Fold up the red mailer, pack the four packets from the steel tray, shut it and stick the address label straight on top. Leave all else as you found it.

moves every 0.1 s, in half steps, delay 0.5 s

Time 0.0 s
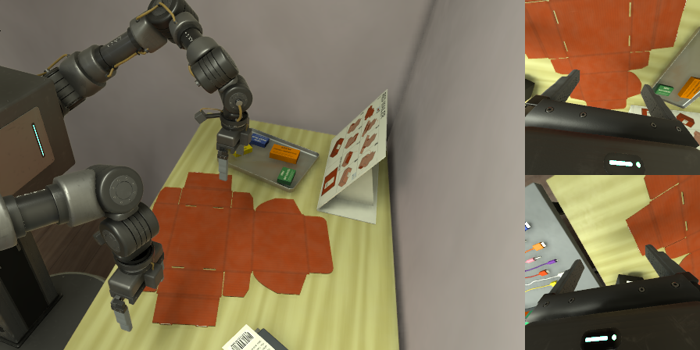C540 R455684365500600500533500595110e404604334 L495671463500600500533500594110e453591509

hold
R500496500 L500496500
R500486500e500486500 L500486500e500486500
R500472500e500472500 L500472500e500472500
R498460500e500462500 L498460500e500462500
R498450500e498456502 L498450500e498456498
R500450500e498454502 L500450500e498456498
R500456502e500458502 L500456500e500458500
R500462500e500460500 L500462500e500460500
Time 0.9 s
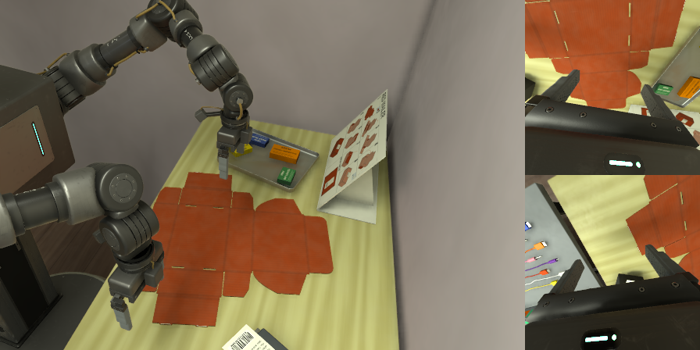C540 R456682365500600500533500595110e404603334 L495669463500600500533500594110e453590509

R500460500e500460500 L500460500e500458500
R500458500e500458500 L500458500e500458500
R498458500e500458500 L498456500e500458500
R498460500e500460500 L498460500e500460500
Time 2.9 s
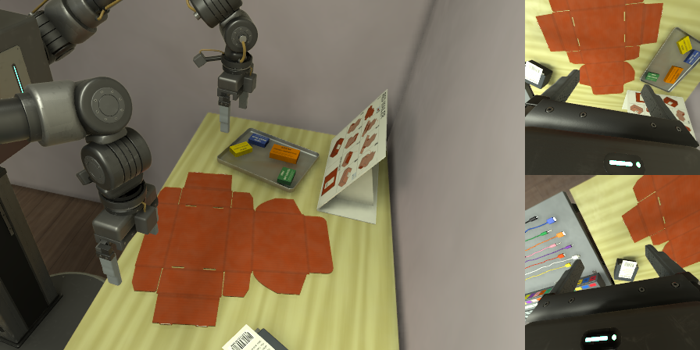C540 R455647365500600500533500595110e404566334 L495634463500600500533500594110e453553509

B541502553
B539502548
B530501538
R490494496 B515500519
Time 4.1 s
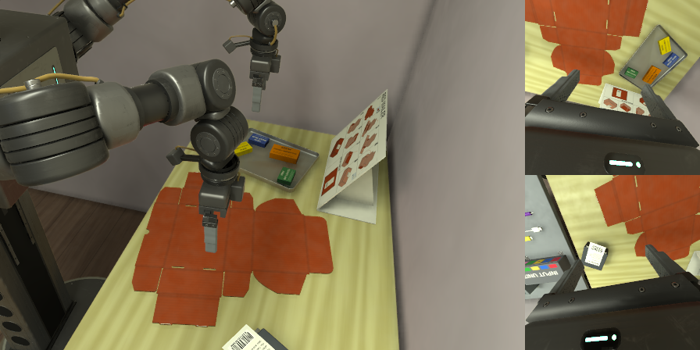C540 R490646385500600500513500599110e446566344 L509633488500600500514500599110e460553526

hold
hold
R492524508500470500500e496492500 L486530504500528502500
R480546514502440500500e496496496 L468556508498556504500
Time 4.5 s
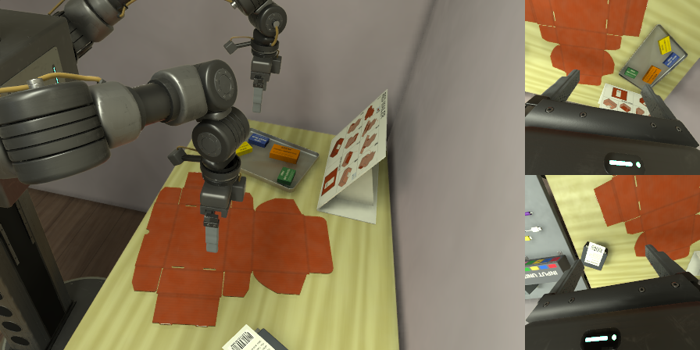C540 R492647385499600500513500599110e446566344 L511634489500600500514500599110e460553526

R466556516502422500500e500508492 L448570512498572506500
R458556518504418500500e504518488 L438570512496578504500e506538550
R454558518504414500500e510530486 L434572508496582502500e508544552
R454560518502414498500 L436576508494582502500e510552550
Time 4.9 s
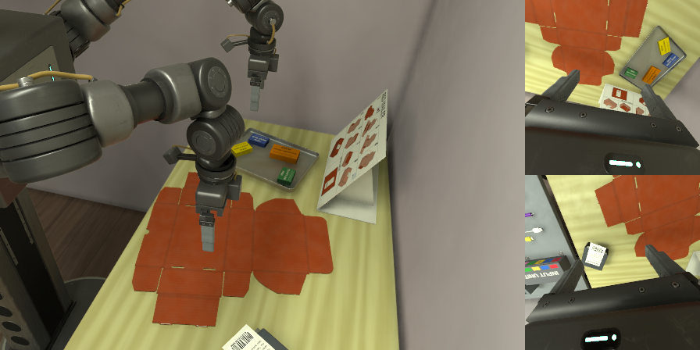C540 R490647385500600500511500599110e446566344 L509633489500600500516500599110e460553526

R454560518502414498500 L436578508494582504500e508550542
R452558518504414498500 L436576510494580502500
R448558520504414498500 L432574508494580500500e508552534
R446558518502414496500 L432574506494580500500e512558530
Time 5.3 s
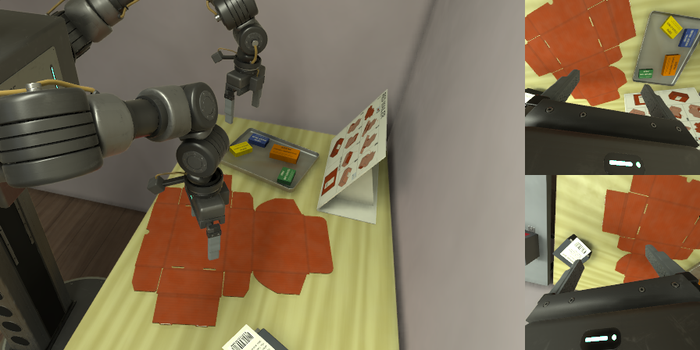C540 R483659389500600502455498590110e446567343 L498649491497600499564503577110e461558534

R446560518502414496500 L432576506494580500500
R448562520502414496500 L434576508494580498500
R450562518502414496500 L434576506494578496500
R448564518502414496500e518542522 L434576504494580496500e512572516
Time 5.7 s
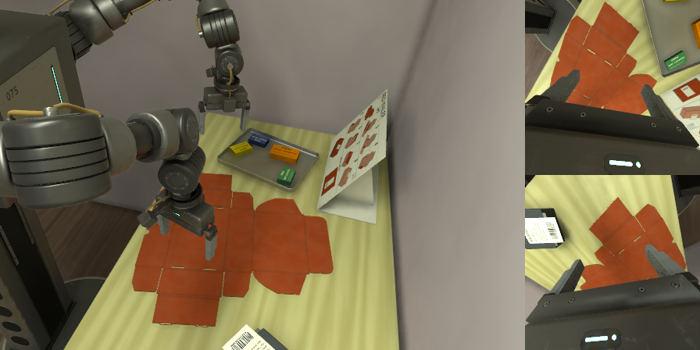C540 R473672393500600504410498545110e448574341 L485665493495600498596506526110e462568543

R450566516502414496500e518544524 L436578504492580496500
R452568518502412496500e520554526 L438580506492582494500
R454570518502412494500e520558528 L440582506494582494500
R458574516502414494500 L444580502496580492500
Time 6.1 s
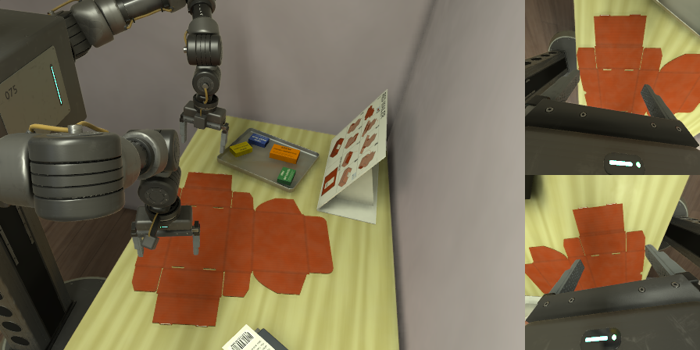C540 R461685398500600505402501482110e452581343 L471682495494600497594504467110e465580548

R462578512502414494500e512580518 L448582502496580490500e496606510
R468580512502418494460 L454584502496578490460
R478580508500440496460e498598502 L468582502496556492460
R486578506500462496460e490604486 L482574502498534496460
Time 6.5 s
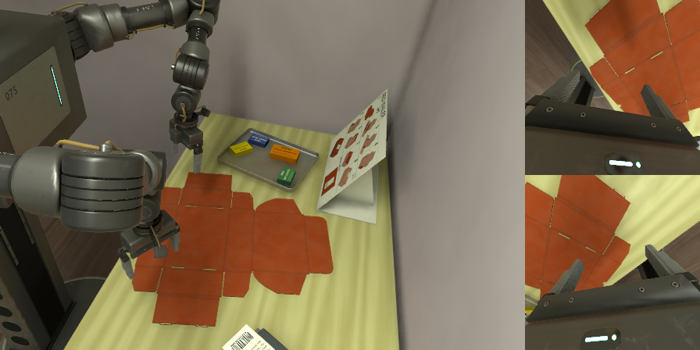C540 R451699402500600506432504427110e456591348 L457698496496600495559498420110e467595551

R494548500500484498460e490568484 L492544502500514498460
R500516498500496498460 L498514498500504498463
R500500498500500500473
hold
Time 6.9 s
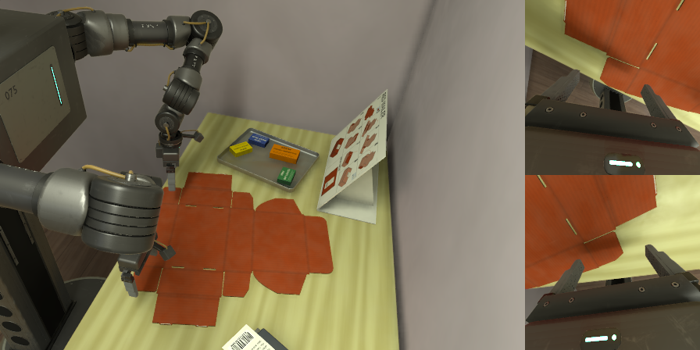C540 R444716404500600507486507401110e459607353 L447716496499600494507494400109e467616552

L500500502
R500500500
R500502500 L500502500
R500510502 L500508498
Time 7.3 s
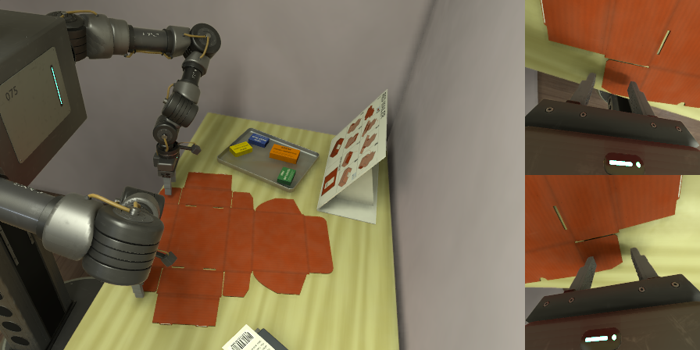C540 R443725405500600507497507400055e457621351 L445724497500600493497493400051e465625552

R502518504 L502518498
R504522504 L504522498
R504522504 L504522498
R502514502
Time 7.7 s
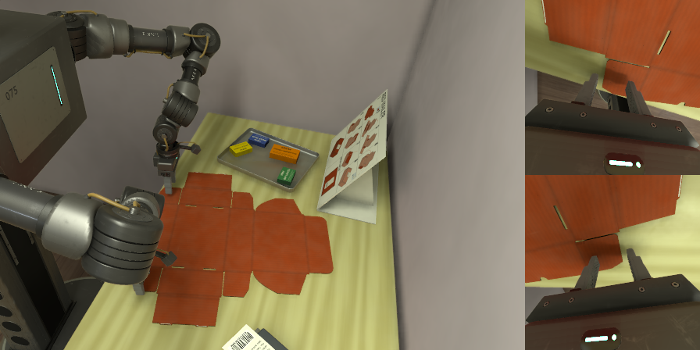C540 R443724405500600507497507400050e457621351 L445724497500600493497493400050e465625552

R502510502 L500512498498500502500
hold
hold
R504506502 L502506498
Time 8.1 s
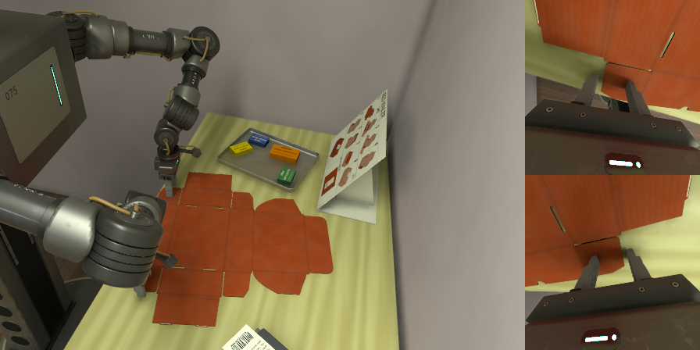C540 R443728405500600507497507400050e457624351 L446728497500600493497493400050e465628552

R504502504 L502502494
R504500512 L502502486
R504500520 L502502478
R502500516 L500502480
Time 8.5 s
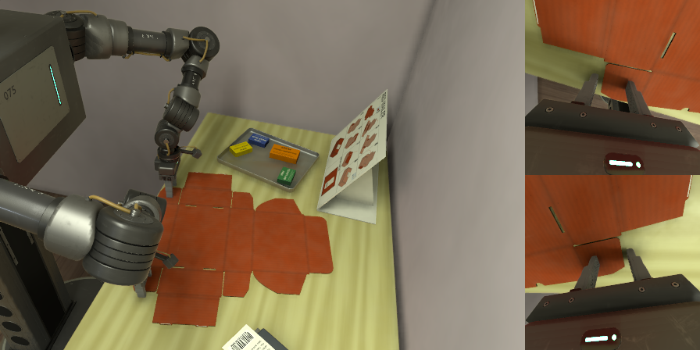C540 R443728405500600505497505400050e457624353 L446728496500600494497494400050e465628551

hold
hold
R500482506508500500500 L500484492492500500500
R500464508514500500500 L500466490486500500500
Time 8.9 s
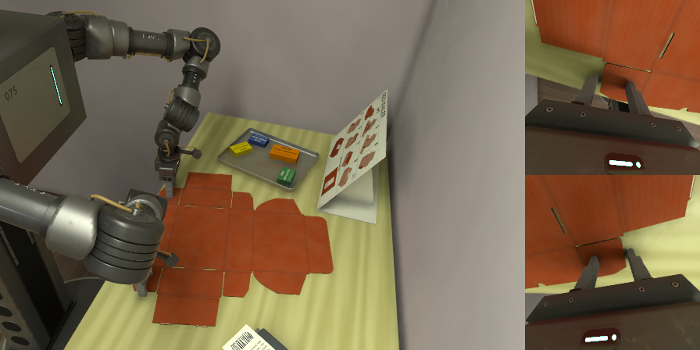C540 R444728407500600506497506400050e458624353 L446728495499600494497494400051e466628551

R500454512516500498500 L500454488484500500500
R498456518516500498500 L500454482484500500500
R500456524516500500500 L500456478484500500500
R500462522516500500500e494478478 L500462478484500500500
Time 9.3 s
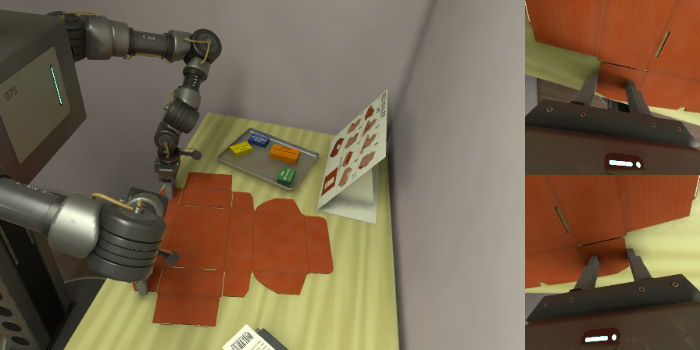C540 R444728407500600506497506400051e458624354 L446728494499600494497494400051e466628549

R500478506522500500500 L500480496480500500500
R500500484526500500500 L498500516474500500500
R498520472530500500500 L498520526470500500500
R498532474532500500500 L500532526468500500500
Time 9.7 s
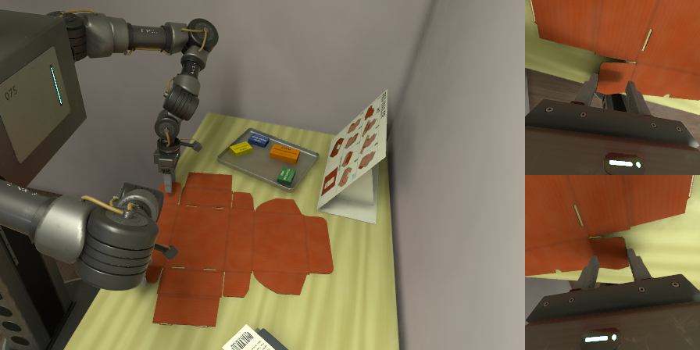C540 R444719409501599515497515401051e457619348 L446719492499599485497485401051e464623556

R498540480530500500500 L500538520468500500500
R500538490528500500500 L502536510472500500500
R502524506522500500500 L502524496480498500500
R502504516514500498500 L502504484486498498500
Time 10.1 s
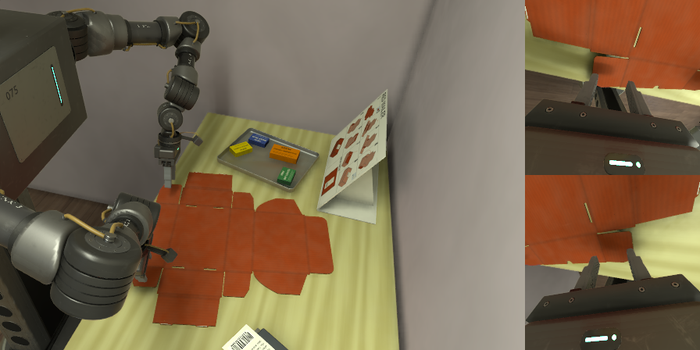C540 R444716409501595530497530405050e452619336 L446716493499595470497470405050e455622567

R502476520 L500476480e504490500
R498456520 L498456480
R500448528 L500448472
R500454542e534470534 L500454458
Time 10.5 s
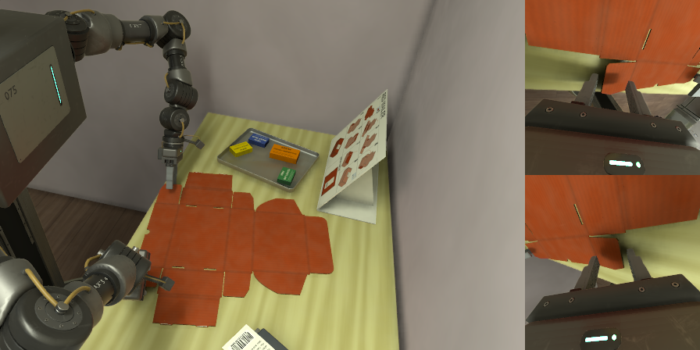C540 R443724406501587549497549413050e438631318 L446724496498587451497451413050e438627581

R500460558498500500500 L498460440502502502500
R502472570494500502500 L498472430506500502500
R502488578490500502500 L500488424510500500500
R502506576488500500500 L500506424512500500500
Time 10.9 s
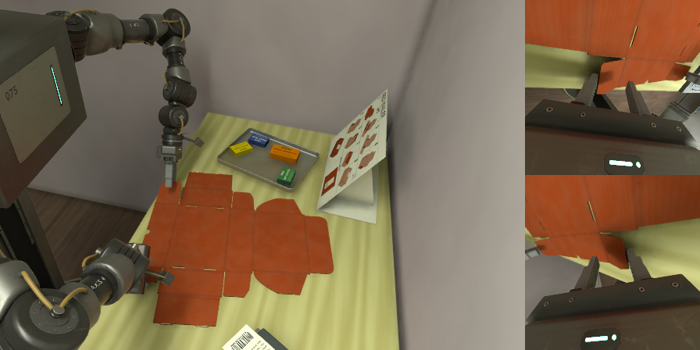C540 R444718409502585553498553415050e437630317 L446718492499585447498447415050e438626582

R500526570486500500500 L500526428514500500500
R500542564486500500500e534516610 L498542434514500500500e570526388
R500556548486500500500 L498556452514500500500
R500560532486500500500 L498560468514500500500
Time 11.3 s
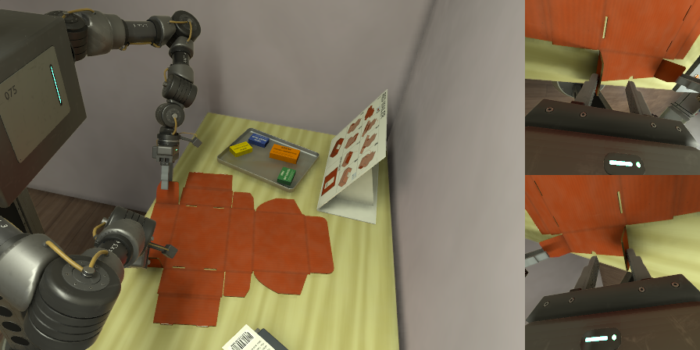C540 R444710422501586550497550414050e446625327 L446710480498587450498450414050e448625574

R500540516490500500500 L498540484510500500500
R500512504494500498500 L498512496506500498500
R500488496492502494500 L500488504508500496500
R500472486484502492500 L500472514516498492500
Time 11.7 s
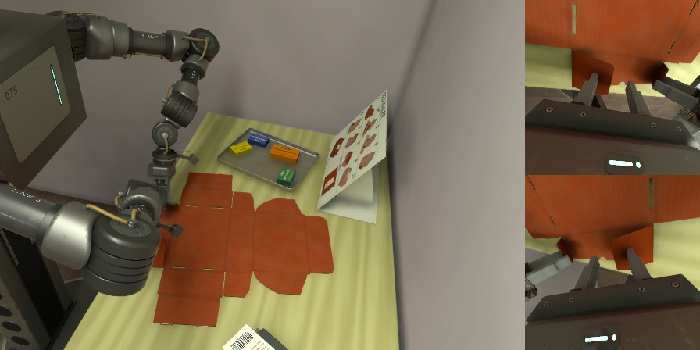C540 R444717437501591541497541409050e456626350 L445717465499591459498459409050e464629552

R500462476478502490500 L500464526522498490500
R500466464474502488472 L500466536526498488472
R500482450472502488500 L502482548528498486500
R502498440472502488500 L504498558528498486500e520470428
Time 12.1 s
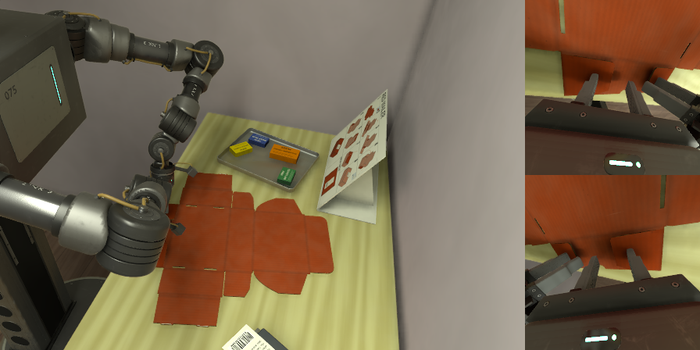C540 R444723439502594534497534406050e458630361 L445723462500594466498466406050e469634540

R504512436474502488500 L506512564526498488500e512486446
R506520440478500488500 L508520562524498490500e506500458
R502516462486500494500 L504514540514500494500
R500506486494500498500 L500504514506500496500
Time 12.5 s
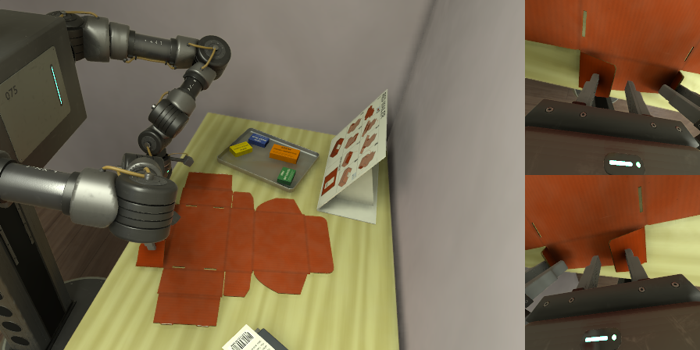C540 R444716434509598518498518402037e461621370 L445716468508598481497481402040e475625528

L498500504
R500500500500500500478 L500500500500500500478
L500500500
hold
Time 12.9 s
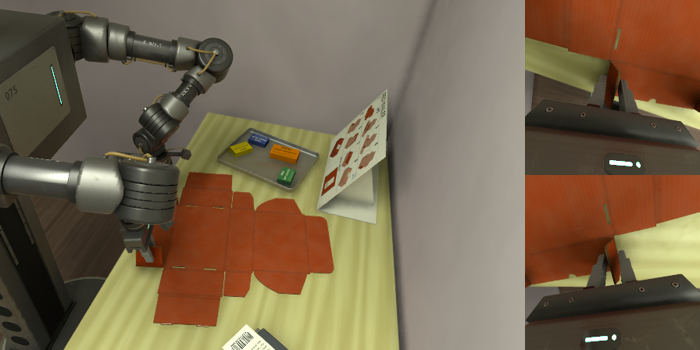C540 R445719421517599501498501400022e461618377 L447719481516599498497499400022e478622517

hold
hold
hold
hold
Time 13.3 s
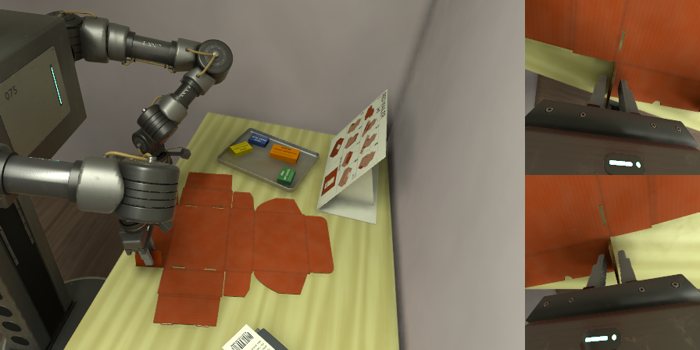C540 R445719420517598500497500400022e461618378 L447719481517598499497500400021e478622515

hold
R502496496500500512500 L504498500502500514500
R506494496500502526500 L508494498502500528500
R510492494500502534500 L510494496502500536500
R512492494500500538500e500484466 L512494496500500538500
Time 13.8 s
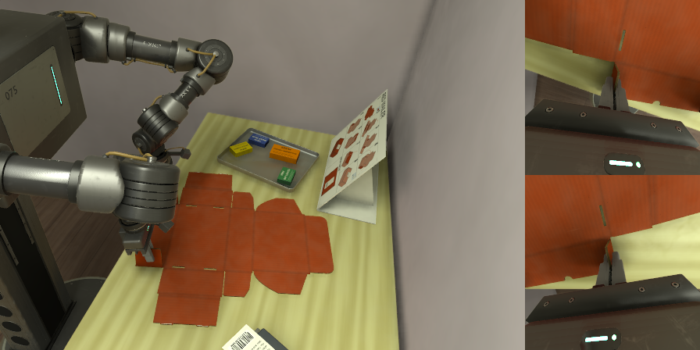C540 R445719420517598500497500400002e461618378 L447719481517598499497499400002e478622516

R512494494500500540500 L512494496500500540500
R510494494500502540500 L514496496500500540500
R510496494500502538500 L514496494500502540500
R512496494500502538500 L514498494502502538500
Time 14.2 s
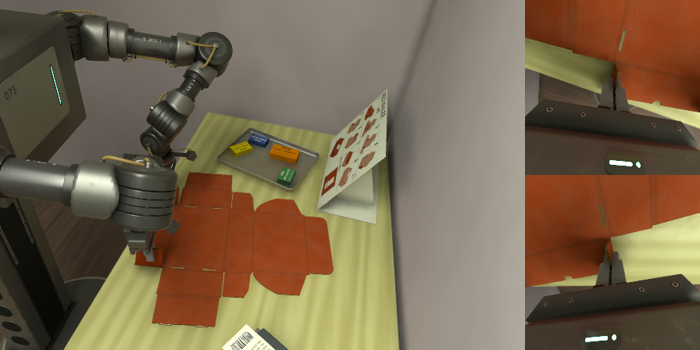C540 R446719420505600500497501400002e461617373 L448718481505600500497500400002e477620522

R512498494500500538500 L514500494502500540500
R512500494500500538500 L514500496500500538500
R510502494500500538500 L514502496500500538500
R510504494498500538500 L514504496502502538500
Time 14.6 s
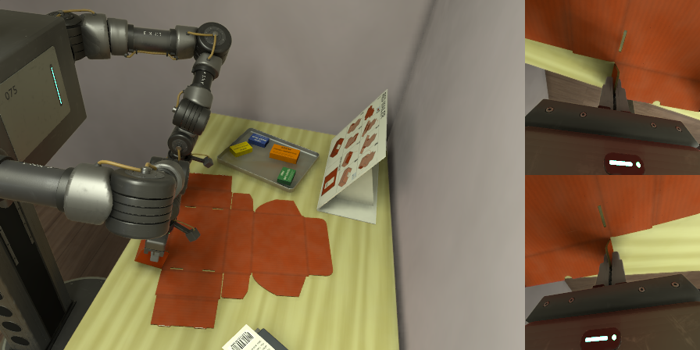C540 R448717419477597501496501400002e461615367 L450717480477597500496500400002e476616530

R510504494498500536500 L512506496502502536500
R508504494500500530500 L510506496502502530500
R500504496500500508500 L502504498502500508500
R492502498498500484500 L492504500500500484500e498486524
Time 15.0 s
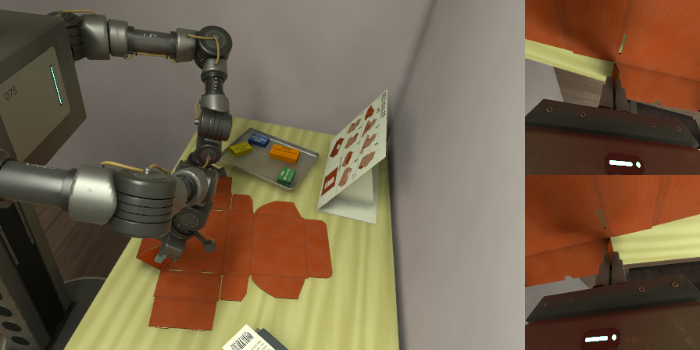C540 R451716418451587503496501400002e461618370 L453716479451587501496499400002e477617527

R486502498498500472500 L488502502500500472500
R486502498498500470500 L486504502500500470500
R488504498498498470500 L488504502500500470500
R490504500498498470500 L488504502498500470500
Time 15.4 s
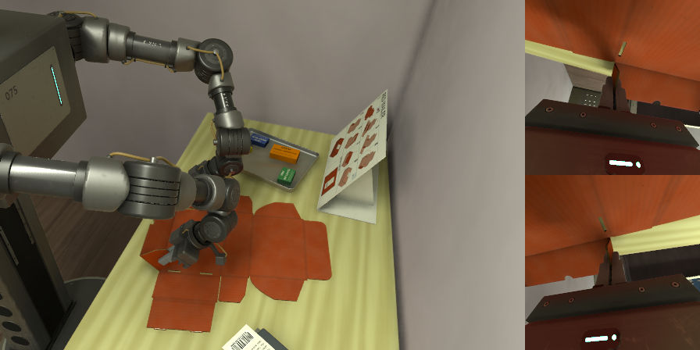C540 R453717417432573504495501400002e460623383 L456716478432573503495500400002e478622515

R490504500500500470500 L488504502498500470500
R492504500500500474522 L490504500500500474522
R496502500500500486500 L496504500500500486500
R500502500
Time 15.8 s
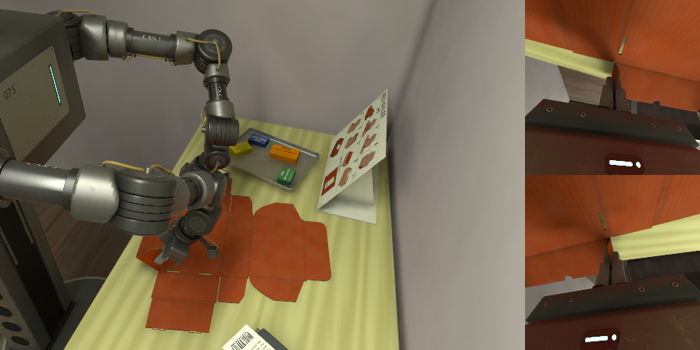C540 R450716417447585503495500400002e461620373 L453716478447585502495500400002e477618522

L500500500
R504500502500500498500 L502498500500502498500
R528502498500500492500 L528500500500502492500
R556504496500500488500 L556504500500500488500
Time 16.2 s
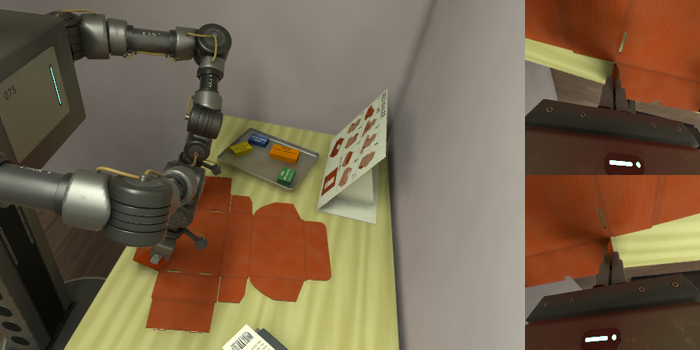C540 R448717417465594502495500400006e461618366 L451716478465594501495500400004e477617527

R572506494500500488500 L572506500500498488500
R570506490500500486526 L570508506500500486526
R548508460502500484500 L552510536498500484500
R526512426504500482500e492488426 L532512572496500482500e478490570
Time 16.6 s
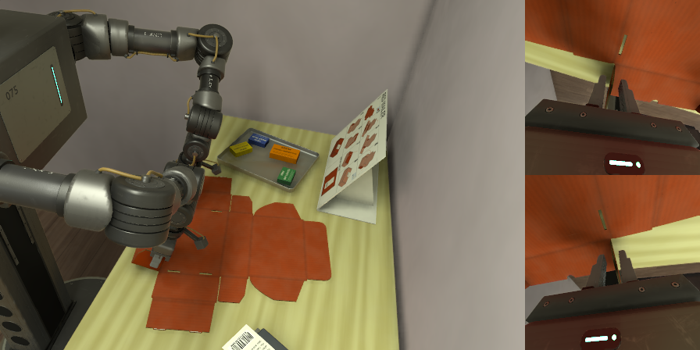C540 R449717417467594501495500400024e461618366 L452717478466594501495500400024e477616527

R514514402504500480500 L520512594494500480500e464496602
R514512394504502478500 L520514602492498478500e448512618
R516514392506502478500 L522516608492498480500e438514618
R516518400506500480500e458512392 L522518602494500480500
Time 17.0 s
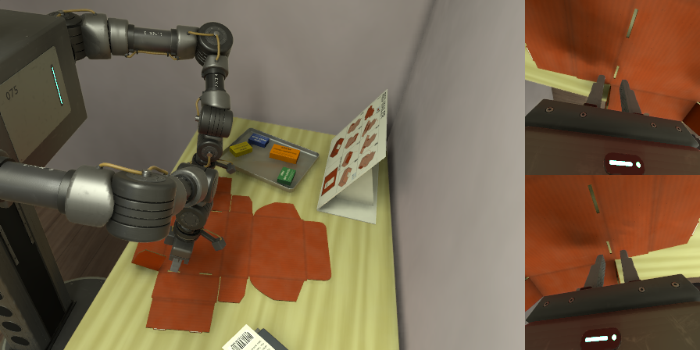C540 R463718415476597502495500400035e461616367 L466718479476597501495500400035e477615527

R512530424504500486500e460532416 L516530574496500484500
R506542456502500490500e474540456 L510540540498500490500
R504530486e490526488 L506528512
R504512504 L502512498
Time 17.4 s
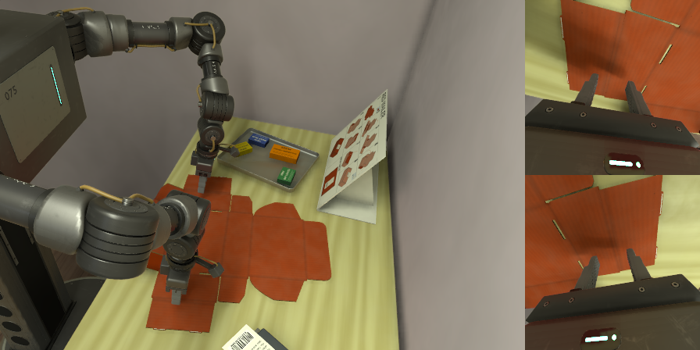C540 R467721394491599505495504400050e457614348 L472721499490599496495495400050e470615546

R502502514 L502502490
R500502516 L502502486
L500502486498500500500
L500502490
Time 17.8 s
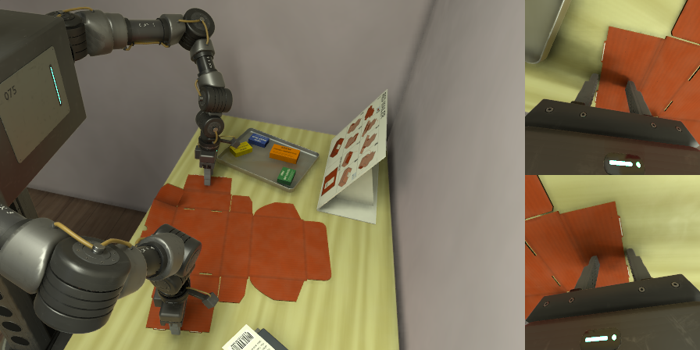C540 R468728380500600507495507400050e450619331 L475728512499600493495493400050e460618562

hold
hold
R500484504506500500500 L500486492492500500500
R500466506512500500500 L500468492488500500500
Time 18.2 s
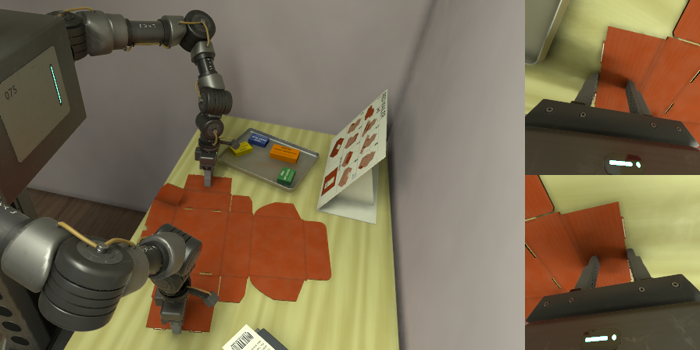C540 R469728382501600506496506400050e450620333 L475728511499600494495494400050e461619561

R500456510514500500500 L500458488486500500500
R500456516514500500500 L498456484486500500500
R502458522514500500500 L500458478486500500500
R500462526514500500500 L500460474486500502500
R502462536512500500500 L500460464488500502500
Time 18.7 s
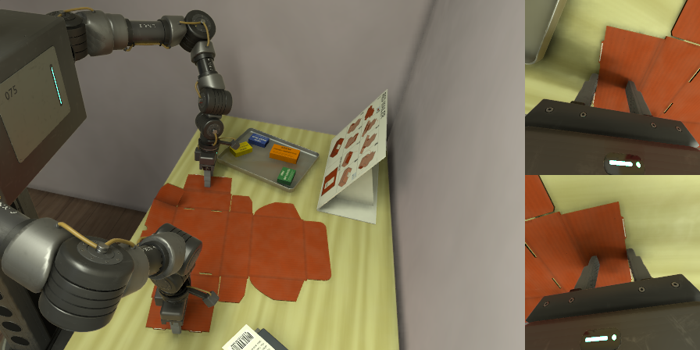C540 R469727382501600507495507400050e450620332 L475727511499600493495493400050e460619561

R502462544 L500460454
R502466554 L498466444
R502472556 L498472444
R502468540 L498468460
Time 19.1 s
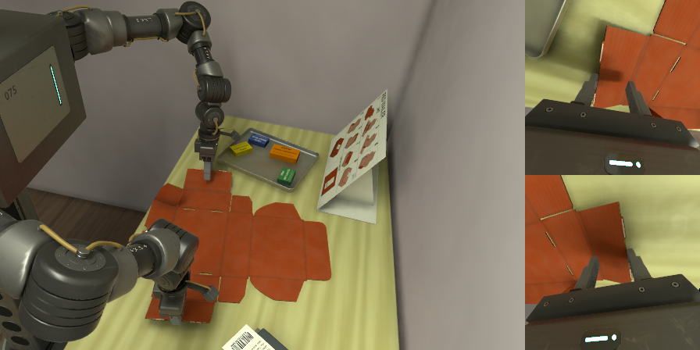C540 R469718383501599516495516401050e447615326 L475718509499599485495485401050e457614567

R506462518e506468506 L506462482e506472496
R532474508500500500500 L532474488
R560498506496500500500 L560498488504500500500
R584514508494500500500 L584516486506500500500
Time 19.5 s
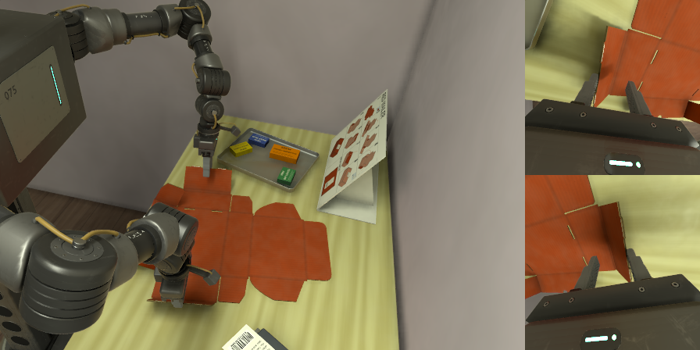C540 R469710391501598520495520402050e449611328 L475710502499598481496481402050e458611565

R594522508494500500500 L594522486506500500500
R592530508492500500500 L590530486508500500500
R578542510490500500500 L576542486510500498500
R552564510488500500500 L550564486512500498500e532534428
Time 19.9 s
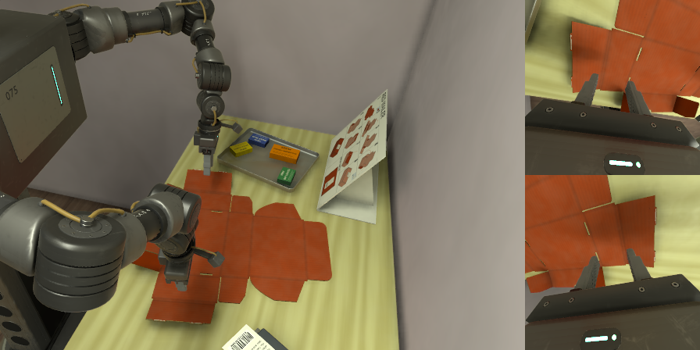C540 R472704396501598520495520402050e451606332 L477704496499598480495480402050e461606562

R526582508488500498500 L526582488512500498500e526542432
R510582508492500498500 L510580492510500498500e514550452
R504566508496500498500 L502564492e506544470
R500536510 L498536490
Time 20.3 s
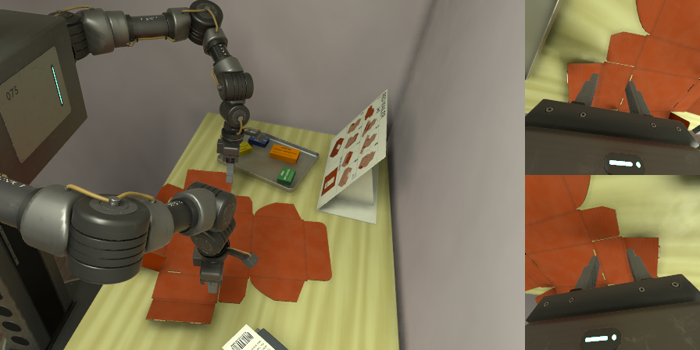C540 R491708398500599515495515401050e457609345 L496708493498599485496484401050e469609549

R498512510 L496512490
R498502512 L498504486
R500502510 L498504486
hold
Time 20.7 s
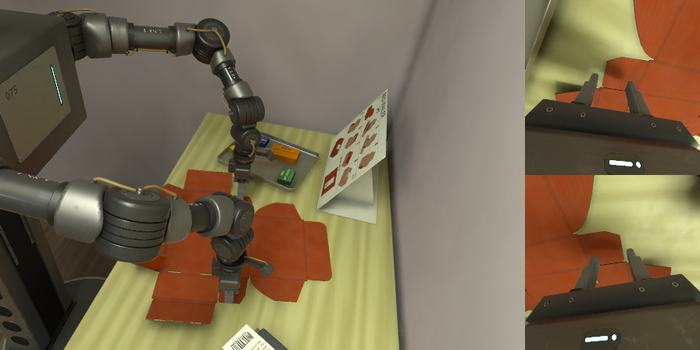C540 R499723399500600508495508400050e460620360 L503724491499600492495492400050e474617536

R500502504 L500502490
hold
hold
R500482504506500500500 L500484490490500500500
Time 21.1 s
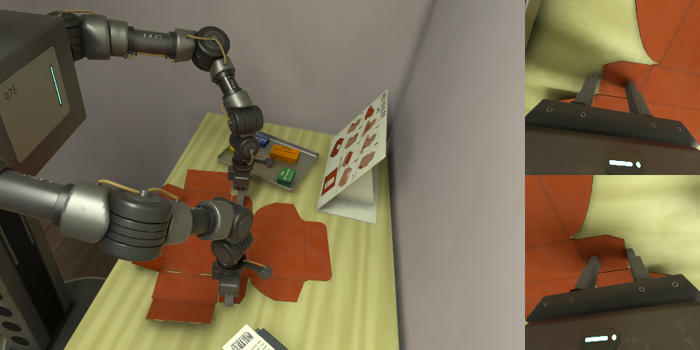C540 R498728401501600507495507400050e460623363 L503728489500600494495494400050e475620533

R500464506512500500500 L500466488486502500500
R500454512514500500500 L500454484484500500500
R500454518514500500500 L498452480484500502500
R500456524516500500500 L498454478484500502500
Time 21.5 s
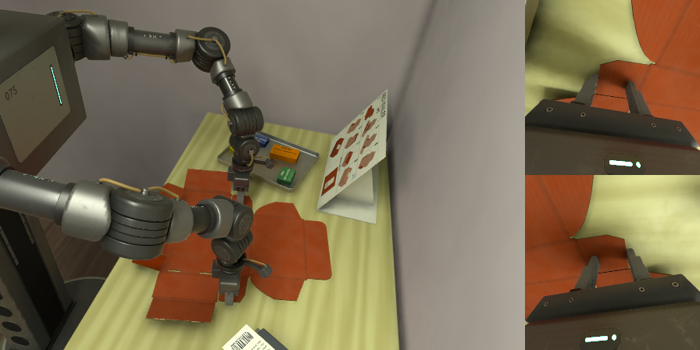C540 R499728402501600507495507400050e460623364 L503728489500600495495495400050e475620532

R500462524518500500500 L500460478484500500500
R500480504522500500500e492492456 L500480496478500500500
R500500484526500500500 L500500516474500502500
R498520472530500500500 L500520528470500502500
